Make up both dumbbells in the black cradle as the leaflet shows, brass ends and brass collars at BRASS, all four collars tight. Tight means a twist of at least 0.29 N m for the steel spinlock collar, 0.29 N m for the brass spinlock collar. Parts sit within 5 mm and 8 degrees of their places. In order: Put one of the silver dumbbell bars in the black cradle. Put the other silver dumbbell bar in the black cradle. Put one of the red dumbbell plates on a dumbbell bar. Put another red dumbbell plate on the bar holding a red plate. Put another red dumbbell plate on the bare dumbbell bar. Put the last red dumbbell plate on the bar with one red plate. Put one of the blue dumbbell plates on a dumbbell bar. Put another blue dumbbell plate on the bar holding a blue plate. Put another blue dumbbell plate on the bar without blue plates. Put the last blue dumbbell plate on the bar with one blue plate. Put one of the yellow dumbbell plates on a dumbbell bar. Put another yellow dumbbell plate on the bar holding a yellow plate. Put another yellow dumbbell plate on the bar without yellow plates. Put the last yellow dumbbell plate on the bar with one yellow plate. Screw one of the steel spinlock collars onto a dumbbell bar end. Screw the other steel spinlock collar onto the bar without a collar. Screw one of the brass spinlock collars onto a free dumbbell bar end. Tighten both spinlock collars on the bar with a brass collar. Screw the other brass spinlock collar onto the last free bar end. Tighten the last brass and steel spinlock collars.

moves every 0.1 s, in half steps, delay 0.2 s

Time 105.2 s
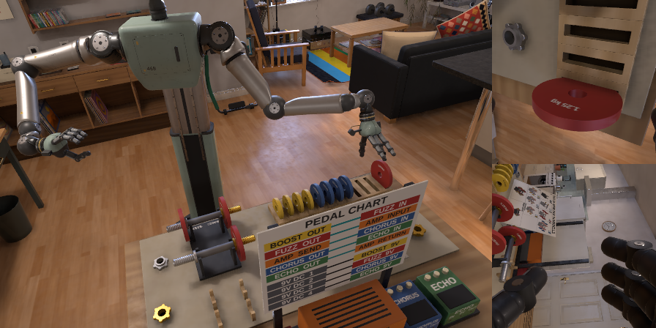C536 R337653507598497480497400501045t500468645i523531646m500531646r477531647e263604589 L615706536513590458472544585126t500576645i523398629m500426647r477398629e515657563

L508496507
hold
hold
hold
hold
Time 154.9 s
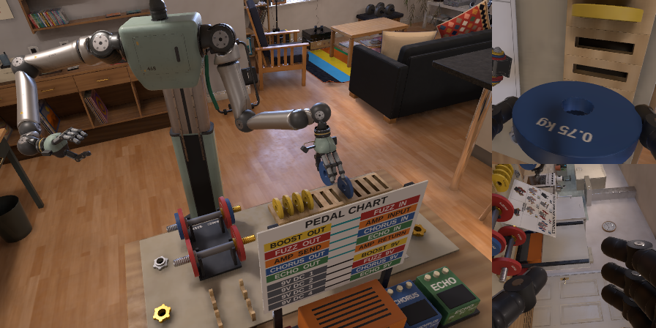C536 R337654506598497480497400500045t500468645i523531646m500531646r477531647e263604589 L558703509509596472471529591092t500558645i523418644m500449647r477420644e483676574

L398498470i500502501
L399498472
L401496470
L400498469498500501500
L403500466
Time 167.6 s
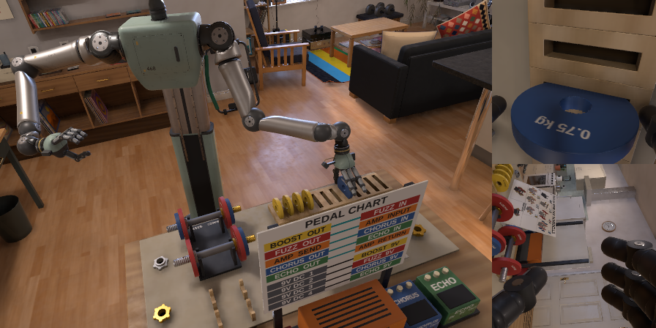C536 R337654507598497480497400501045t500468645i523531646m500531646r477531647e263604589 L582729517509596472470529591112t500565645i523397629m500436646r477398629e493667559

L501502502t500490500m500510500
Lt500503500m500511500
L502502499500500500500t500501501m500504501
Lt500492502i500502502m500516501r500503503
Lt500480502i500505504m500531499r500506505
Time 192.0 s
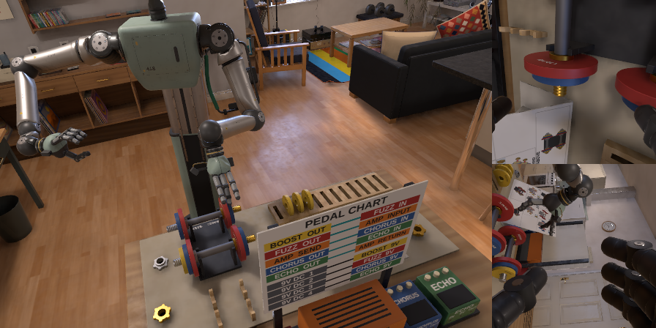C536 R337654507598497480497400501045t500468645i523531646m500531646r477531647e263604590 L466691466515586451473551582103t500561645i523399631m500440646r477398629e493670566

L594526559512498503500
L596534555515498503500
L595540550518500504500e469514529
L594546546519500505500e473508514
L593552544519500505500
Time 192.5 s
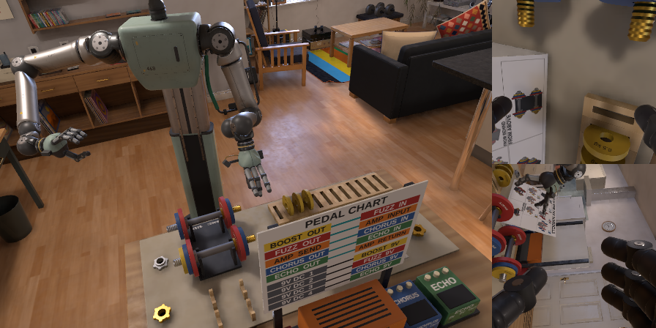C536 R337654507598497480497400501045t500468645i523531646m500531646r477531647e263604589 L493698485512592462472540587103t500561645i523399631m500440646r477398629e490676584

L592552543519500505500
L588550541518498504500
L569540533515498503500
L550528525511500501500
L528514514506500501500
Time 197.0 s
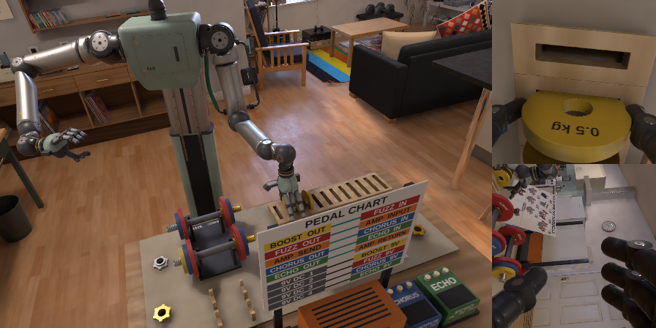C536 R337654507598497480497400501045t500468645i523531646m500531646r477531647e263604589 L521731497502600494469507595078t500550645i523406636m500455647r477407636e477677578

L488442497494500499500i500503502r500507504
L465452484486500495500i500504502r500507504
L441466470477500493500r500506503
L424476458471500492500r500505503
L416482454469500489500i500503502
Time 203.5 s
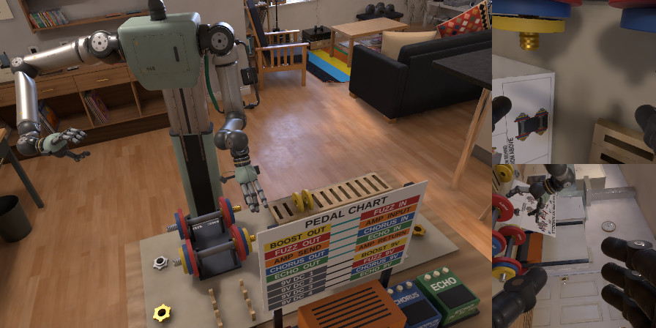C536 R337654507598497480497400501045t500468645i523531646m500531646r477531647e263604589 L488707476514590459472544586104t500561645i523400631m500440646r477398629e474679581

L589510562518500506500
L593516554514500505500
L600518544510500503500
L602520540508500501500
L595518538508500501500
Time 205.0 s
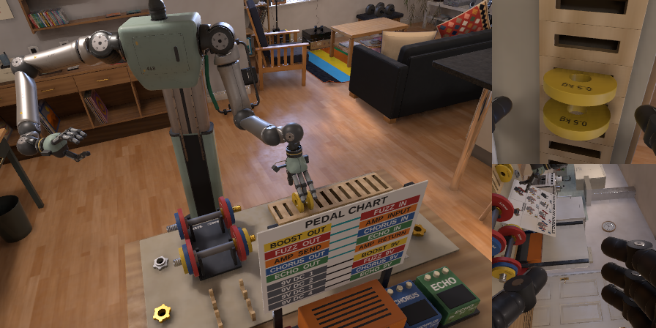C536 R337654507598497480497400501045t500468645i523531646m500531646r477531647e263604589 L531717501505599485469515594102t500561645i523400632m500441646r477398629e483677582

L500554497t500494501i500497498m500508501r500501501
L500544500t500503499m500493499r500499499
L500524503i500496496
Li500498498
Lt500501500
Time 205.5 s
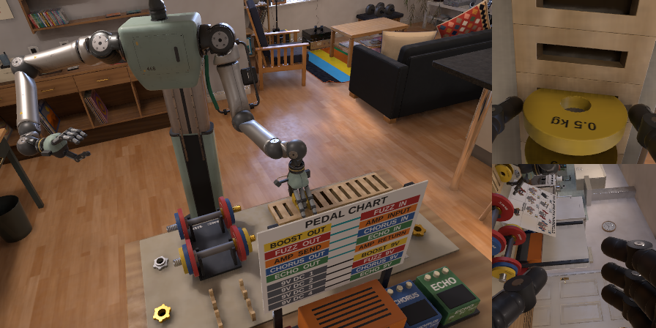C536 R337654506598497480497400500045t500468645i523531646m500531646r477531647e263604589 L531730500502600494469507595091t500557645i523399631m500448647r477398630e481676575

L501500502
hold
Lt500496500m500503500
L501500502t500492500m500506500
Lt500490500m500509500
L501502502t500490500m500511500
Lm500511500
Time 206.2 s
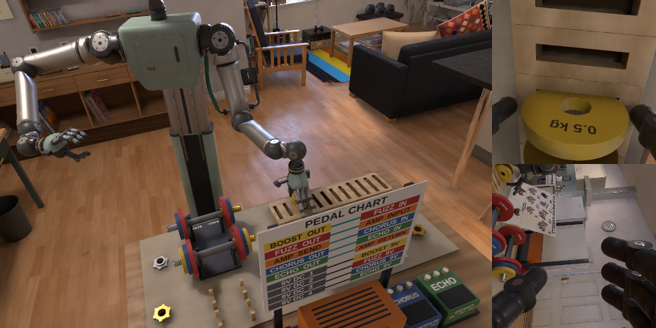C536 R337654507598497480497400500045t500468645i523531646m500531646r477531647e263604589 L531731500502600493469507595092t500555645i523398629m500446646r477398629e481676575

L503502500t500504500m500502500
Lt500494501i500503502m500517500r500503502
L501502502t500482500i500506505m500532496r500506505
L501502502t500473498i500506505m500541491r500506505
L501504504i500506505m500539491r500506505
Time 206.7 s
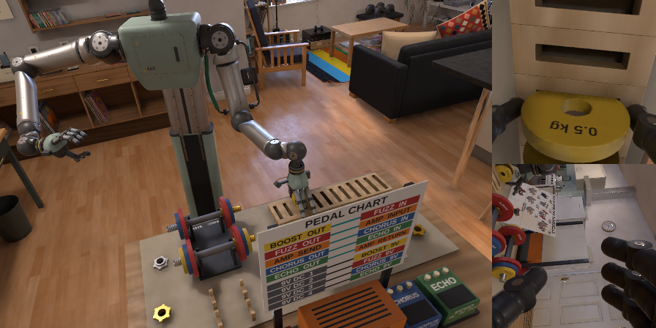C536 R337654507598497480497400501045t500468645i523531646m500531646r477531647e263604589 L531731500502600493469507595082t500552645i523399630m500453646r477398630e480676575

L501502504t500469496i500506505m500542489r500506505
L501486504i500507505r500507505
L500466503i500507504r500507504
L500444500t500471496i500507504r500507504
L494432499i500507504r500507504
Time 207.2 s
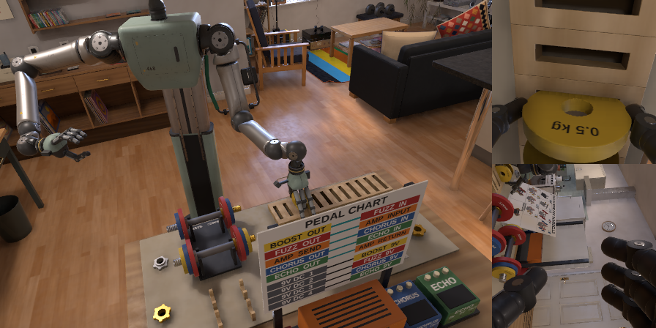C536 R337654507598497480497400501045t500468645i523531646m500531646r477531647e263604589 L531731500502600493469507595078t500551645i523406637m500455647r477406636e481676575

L469430489493500498500i500507504r500507504e525496513
L440436478484500495500i500507503r500507504e505502519
L422440472479500493500e493506521
L414440468478500494500i500504502r500504502e495506519
L414442468478500494500e503502513
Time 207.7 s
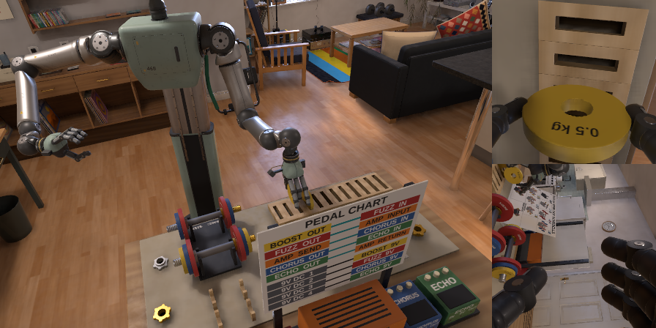C536 R337653507598497480497400501045t500468645i523531646m500531646r477531647e263604590 L525715497504599488469513594078t500551645i523419644m500455647r477418643e486676580

L414442468478500494500e510500510
L414442468478500494500e518496504
L415446469478500494500e528492496
L410450469478500494500e536488487
L405456470481500495500e543482477
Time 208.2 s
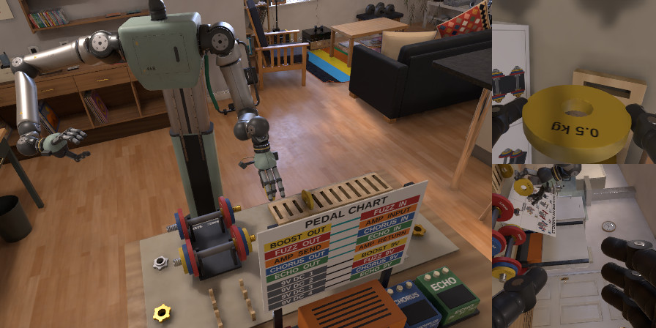C536 R337654507598497480497400500045t500468645i523531646m500531646r477531647e263604589 L503702488510595470471532590078t500551645i523422645m500455647r477422645e488677584

L399466475485502497500e545476460
L397476479489502499500e538472445
L397488481493500501500e524472436
L395494483494500499500
L395494485494502499500
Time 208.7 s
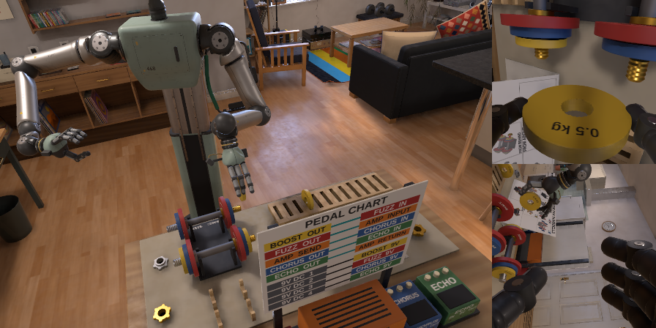C536 R337654507598497480497400501045t500468645i523531646m500531646r477531647e263604589 L475691479516587454473549583078t500551645i523423645m500456647r477422645e501671576

L393494487494502499500
L392494485496500501500
L391494483496500501500
L394494484494502499500
L392494485494502499500
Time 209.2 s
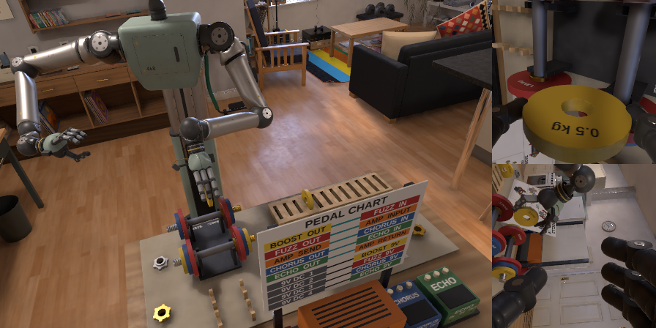C536 R337654507598497480497400500045t500468645i523531646m500531646r477531647e263604590 L446691474518585450474553580078t500551645i523423645m500456647r477422645e500663557

L393494487493500501500
L395494488493500501500
L398500486494502499500
L405514485494502499500
L435546485
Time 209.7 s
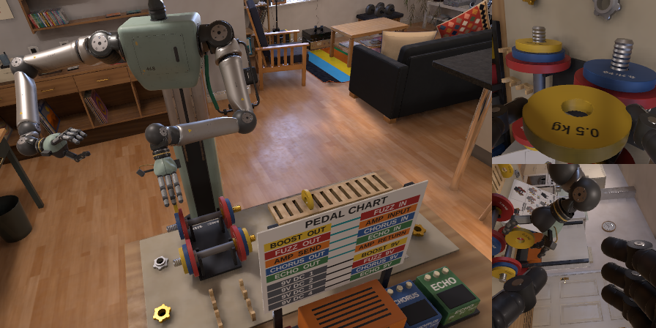C536 R337654506598497480497400500045t500468645i523531646m500531646r477531647e263604590 L417691469519581445475558577078t500551645i523423645m500456647r477422645e482657540

L473578485
L500598487
L514594489
L517578492498500501500
L510554497
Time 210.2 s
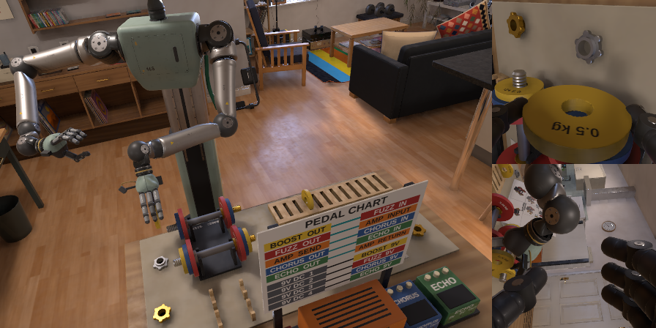C536 R337654506598497480497400500045t500468645i523531646m500531646r477531647e263603590 L402707464519580443475560576078t500551645i523423645m500456647r477422645e465662543

L507526499
hold
hold
hold
hold
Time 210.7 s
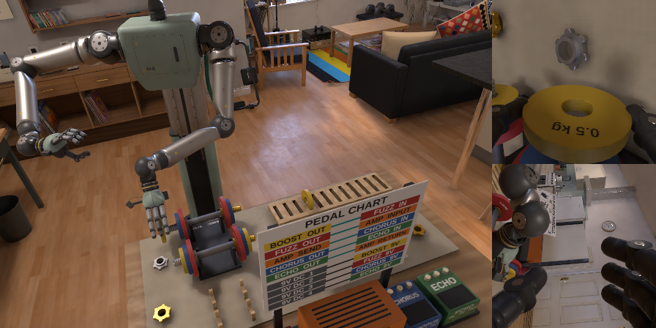C536 R337654506598497480497400500045t500468645i523531646m500531646r477531647e263603590 L404721462519580443475560576078t500551645i523423645m500456647r477422645e462666549

hold
hold
L500494503
hold
hold
L502494503
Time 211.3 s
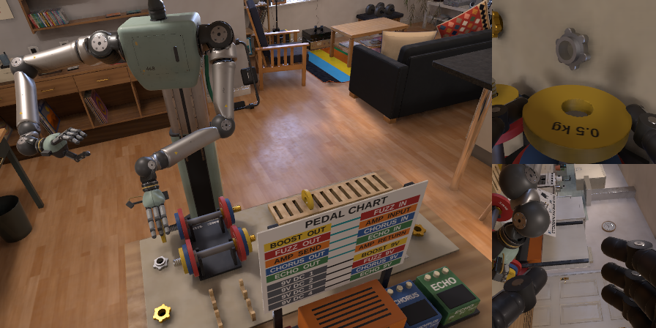C536 R337654506598497480497400500045t500468645i523531646m500531646r477531647e263604590 L404720462519580443475560576078t500551645i523423645m500456647r477422645e462666549

hold
L505494504
L509496505500498497500
L513496507500496497500
L515496506
L515496506
L513496507
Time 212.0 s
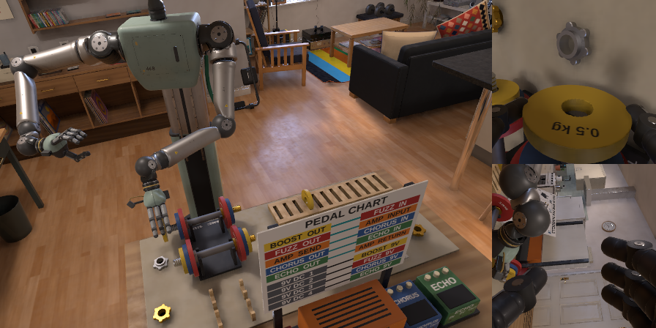C536 R337654506598497480497400500045t500468645i523531646m500531646r477531647e263604590 L406720463521580443475560576078t500551645i523423645m500456647r477422645e463665548

L512496506
L513496507
L519494508
L529496511
L534496514
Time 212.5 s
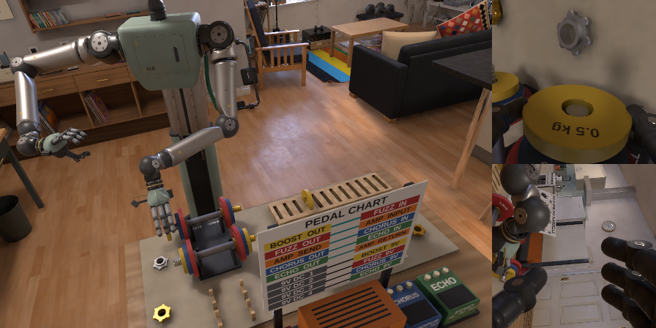C536 R337654507598497480497400500045t500468645i523531646m500531646r477531647e263604590 L409720464521580443475560576078t500551645i523423645m500456647r477422645e466666549

L535496516
L527496512
hold
hold
hold
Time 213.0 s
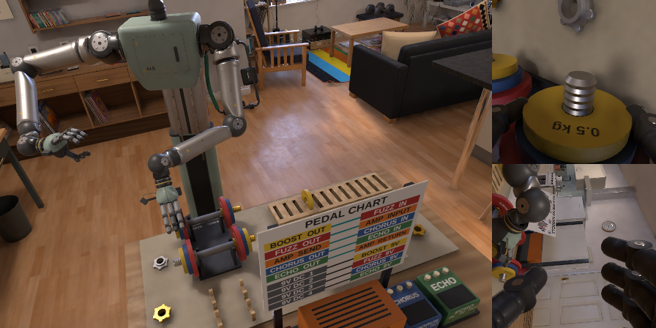C536 R337654507598497480497400501045t500468645i523531646m500531646r477531647e263604590 L416720466520580443475560576078t500551645i523423645m500456647r477422645e474667551

hold
hold
hold
hold
L505496504
hold
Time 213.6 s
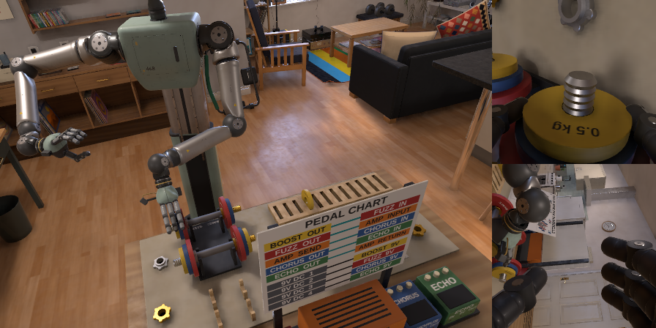C536 R337654507598497480497400500045t500468645i523531646m500531646r477531647e263604590 L416720466521580443475560576078t500551645i523423645m500456647r477422645e474667551

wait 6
L504498502t500479498m500530494
Lt500494500m500509500
Lt500501500m500499500
L504496505
Lm500499500
Lt500500501m500499500
Lt500502501m500497500
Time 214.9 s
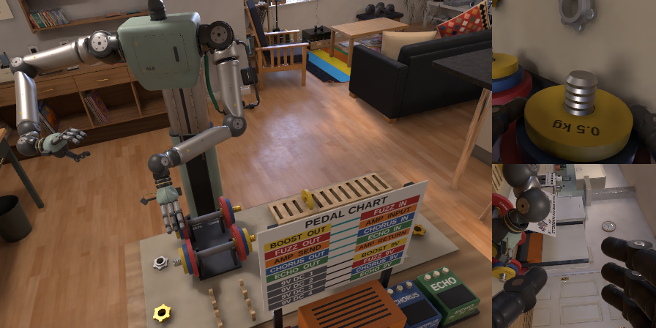C536 R337654507598497480497400501045t500468645i523531646m500531646r477531647e263604590 L416720466521580443475560575082t500554645i523423645m500454647r477422645e474667551

Lt500508501i500491495m500490500r500491495
Lt500512499i500486492m500483499r500486492
Lt500513499i500486492m500486499r500486492
Lt500506499i500487491m500495500r500487491
Lt500500499i500489492r500488491
L499494506t500497500i500491493m500502500
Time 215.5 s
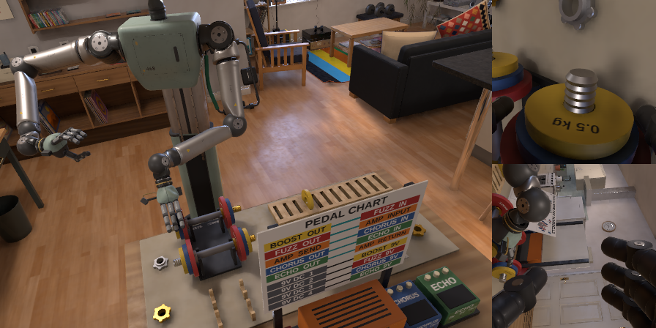C536 R337654507598497480497400501045t500468645i523531646m500531646r477531647e263604589 L417720466521580443475560575108t500565645i523411639m500440646r477410639e474667551

L494480515t500497500
L490460523t500497500i500496497m500501500r500498498
L495440526t500497500
L504426528t500497500r500499499
L516414528
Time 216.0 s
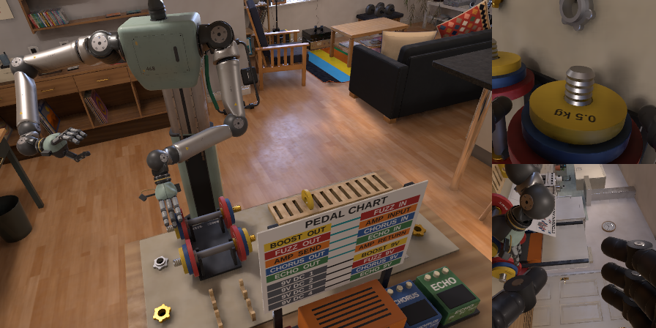C536 R337654507598497480497400501045t500468645i523531646m500531646r477531647e263604590 L415716469521580443475561575106t500564645i523399630m500440646r477399630e476665549

L531408527503500500500
L557422524506500501500
L583442519506500501500
L602468514507500502500e571502539
L609490509507500502500e561518559
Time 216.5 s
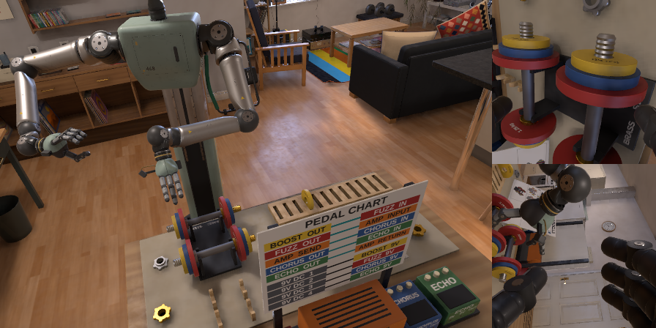C536 R337654506598497480497400500045t500468645i523531646m500531646r477531647e263604589 L421695475520580444475559576103t500561645i523397629m500440647r477397629e489656541

L612500507507500502500e550528570
L612500507507500502500
L609500507507500502500
L609502507506500501500
L607504508506500501500
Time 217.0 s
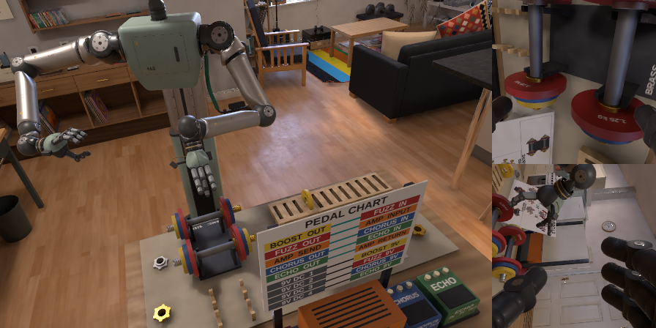C536 R337654507598497480497400500045t500468645i523531646m500531646r477531647e263604590 L447691478517584449474554580103t500561645i523397629m500440647r477397629e505661557

L610508511507500502500
L609514514507500502500e463534554
L606522516510498503500e458528540
L600532521511498501500
L596542526514500502500
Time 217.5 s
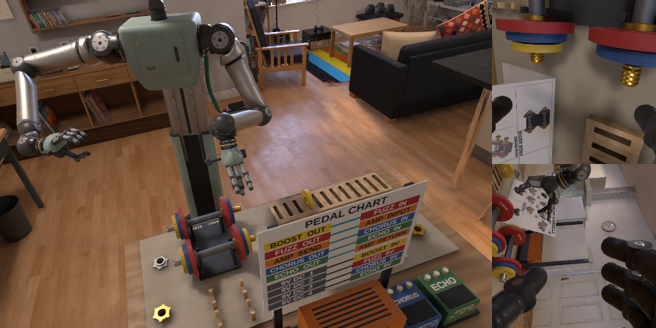C536 R337654507598497480497400501045t500468645i523531646m500531646r477531647e263604590 L479693481514588455473547584103t500561645i523397629m500440647r477397629e500671577

L595544530515500503500
L594546536515498503500
L593542539515498503500
L595536540514500502500
L595528540512500503500
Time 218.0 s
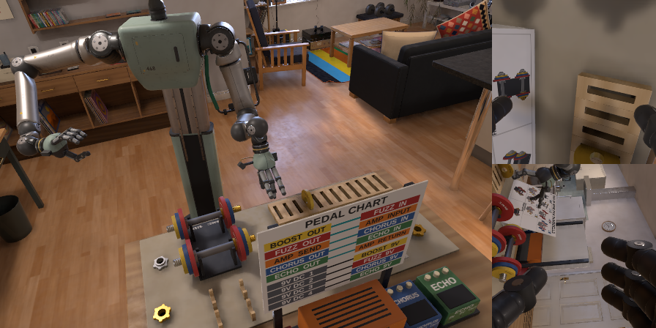C536 R337654507598497480497400501045t500468645i523531646m500531646r477531647e263604589 L505704488510594467471535589103t500561645i523397629m500440647r477397629e486677584

L594524543510500503500
L596522545510500503500
L590520541510500503500e523492484
L571514533508498501500e526490485
L552508525506498501500e518492491
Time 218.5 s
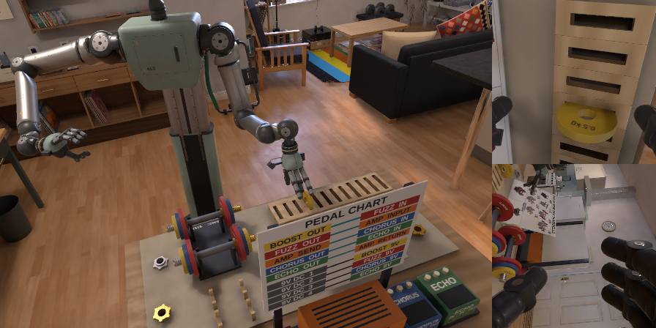C536 R337654507598497480497400501045t500468645i523531646m500531646r477531647e263604589 L530712500507597477470523593103t500561645i523397629m500440647r477397629e484677582

L525504513
hold
L500498503
hold
hold
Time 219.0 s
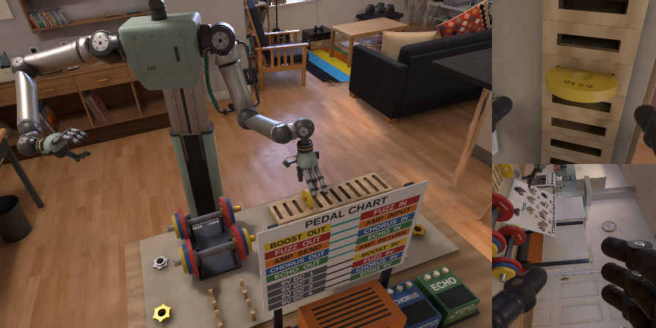C536 R337654507598497480497400501045t500468645i523531646m500531646r477531647e263604589 L542714505505598482469519593103t500561645i523397629m500440647r477397629e487676579

hold
hold
L500500500
hold
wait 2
L503518500507500502500t500499500m500502500
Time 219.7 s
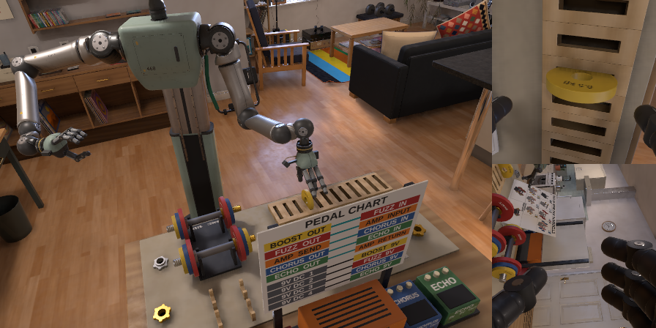C536 R337654507598497480497400501045t500468645i523531646m500531646r477531647e263604589 L541714505506598482469519593103t500561645i523397629m500440647r477397629e487676579

L503538498515500503500m500504500
L504552495516500505500t500490501i500502502m500518501r500504503
L502558493514500505500t500498500i500501500m500501500r500499500
L501556494r500499499
L502544499i500499499
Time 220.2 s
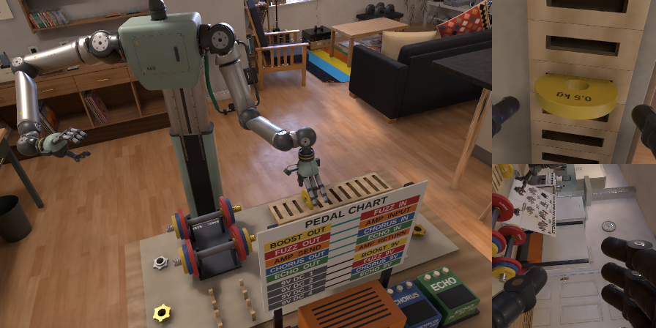C536 R337654507598497480497400500045t500468645i523531646m500531646r477531647e263604589 L542723504503600491469509595089t500557646i523398630m500450647r477399630e489675576

L501524502i500498498
L500506503
Li500496496
Li500496496
hold
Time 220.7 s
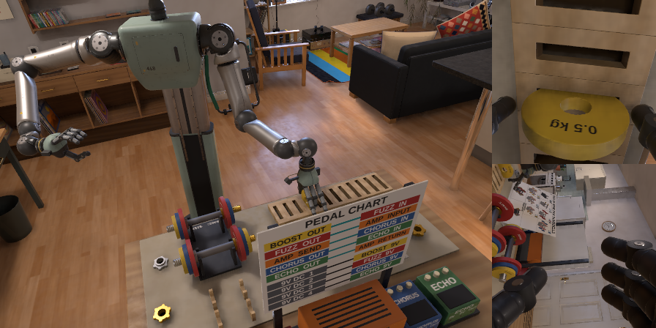C536 R337654507598497480497400501045t500468645i523531646m500531646r477531647e263604589 L542731503502600493469507595097t500558645i523401633m500444647r477397629e485674571

hold
L501500502e496504508
Le493506513
Le491506512
L501498502e492504509
Le493504508
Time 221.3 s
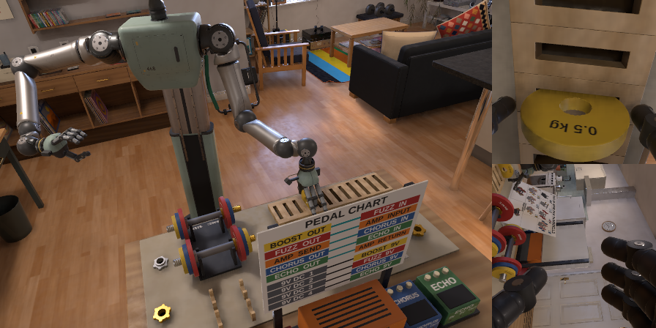C536 R337654507598497480497400500045t500468645i523531646m500531646r477531647e263604589 L542731503503600494469507595097t500558645i523401633m500443647r477397629e484675573

hold
Le492502503
hold
Lt500498500m500502500
L501500502t500494500m500506500
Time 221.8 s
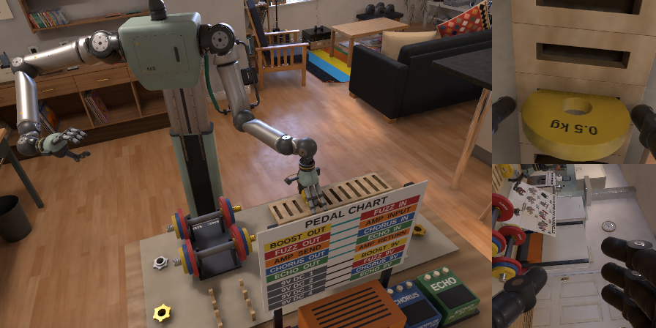C536 R337654507598497480497400500045t500468645i523531646m500531646r477531647e263604589 L542731503503600494469507595097t500558645i523401633m500443647r477397629e482676575

Lt500491500m500509500
L500502500t500490500m500511500
Lt500492500m500511500
L501502502t500501500i500496497m500505500r500501501
Lt500490501i500499499m500520499r500504503
